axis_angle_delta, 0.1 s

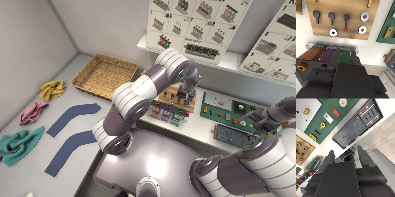R 376 -394 215, 0 1 -100, -53 -85 -1, 74. L 446 -44 140, -1 0 -100, -6 -100 0, 36. Base. Camera 6 23 827, 47 19 -86, 36 -93 0

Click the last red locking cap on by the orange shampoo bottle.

right position: 0.0 0.0 0.0
left position: 3.0 0.5 -4.3; rotation: -0.13 -0.35 0.93 1.8
base: 0.0 0.0 0.0
